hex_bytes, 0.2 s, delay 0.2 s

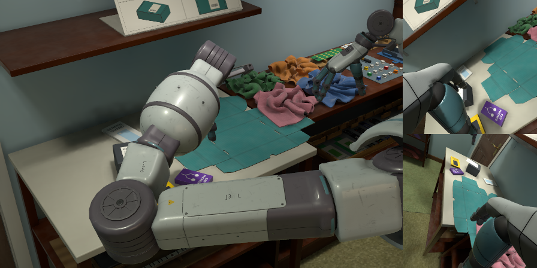R 443 771 1495, 5 100 1, -99 5 -9, 119, tips 21 -14 152, 30 130 154, 6 130 154. L -20 697 1189, 0 100 0, 51 0 -86, 82, tips 22 12 153, 22 -128 153, 8 -54 93. Base. Camera 1732, -1 52 85, 100 2 0

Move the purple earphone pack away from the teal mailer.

8008008008008008000008008008008008008008008008007F67C48D07F383096D68D80B79181080C86681D8018047E5800800800
